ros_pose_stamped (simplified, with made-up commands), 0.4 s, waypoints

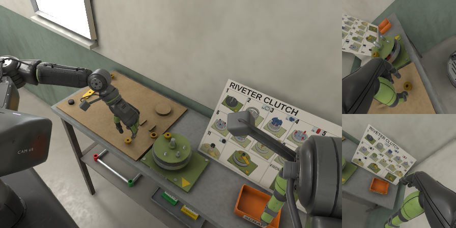R 357 -338 382, 0 0 -100, 100 0 0, 96, tips 15 -12 123, 21 106 124, 4 106 125, -13 107 122, -28 104 102. L 414 163 66, 0 0 -100, -25 97 0, 22, tips 15 -21 124, 15 -73 125, 6 -43 74, -10 -41 66, -21 -39 59. Base. Camera 79 -305 736, 56 44 -70, 67 -74 7
right_pose: {position: {x: 0.3570, y: -0.3384, z: 0.3824}, orientation: {x: -0.707, y: -0.707, z: 0.000, w: 0.001}}
right_gripper: {position: 0.0960}
right_thumb: {thumb_x: 0.0150, thumb_y: -0.0120, thumb_z: 0.1231}
right_index: {index_x: 0.0211, index_y: 0.1056, index_z: 0.1242}
right_middle: {middle_x: 0.0040, middle_y: 0.1063, middle_z: 0.1253}
right_ring: {ring_x: -0.0125, ring_y: 0.1067, ring_z: 0.1216}
right_little: {little_x: -0.0281, little_y: 0.1044, little_z: 0.1022}
left_pose: {position: {x: 0.4138, y: 0.1630, z: 0.0664}, orientation: {x: -0.126, y: 0.992, z: 0.001, w: 0.001}}
left_gripper: {position: 0.0221}
left_thumb: {thumb_x: 0.0153, thumb_y: -0.0208, thumb_z: 0.1242}
left_index: {index_x: 0.0153, index_y: -0.0727, index_z: 0.1252}
left_middle: {middle_x: 0.0059, middle_y: -0.0432, middle_z: 0.0736}
left_ring: {ring_x: -0.0099, ring_y: -0.0405, ring_z: 0.0661}
left_little: {little_x: -0.0214, little_y: -0.0387, little_z: 0.0591}
base: {forward: 0.0000, left: 0.0000, turn_left: 0.000}

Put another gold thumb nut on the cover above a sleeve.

right_pose: {position: {x: 0.3571, y: -0.3385, z: 0.3824}, orientation: {x: -0.707, y: -0.707, z: 0.000, w: 0.001}}
left_pose: {position: {x: 0.4124, y: 0.1604, z: 0.0312}, orientation: {x: -0.126, y: 0.992, z: 0.002, w: 0.001}}
left_gripper: {position: 0.0225}
left_thumb: {thumb_x: 0.0151, thumb_y: -0.0209, thumb_z: 0.1242}
left_index: {index_x: 0.0152, index_y: -0.0723, index_z: 0.1252}
left_middle: {middle_x: 0.0058, middle_y: -0.0435, middle_z: 0.0738}
left_ring: {ring_x: -0.0100, ring_y: -0.0405, ring_z: 0.0657}
left_little: {little_x: -0.0211, little_y: -0.0387, little_z: 0.0593}
